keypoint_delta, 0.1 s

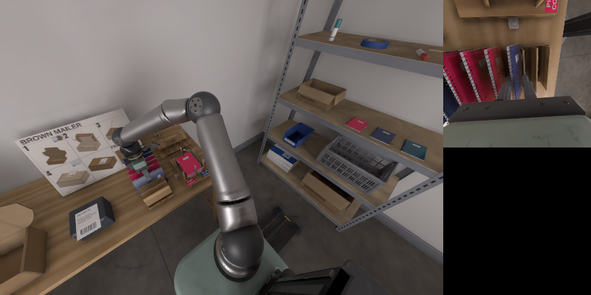R -352 605 389, 13 98 -17, 59 -21 -78, 23. Base. Camera 1490, 0 72 69, 100 0 0

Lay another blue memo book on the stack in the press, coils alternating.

R507506491 B500500500
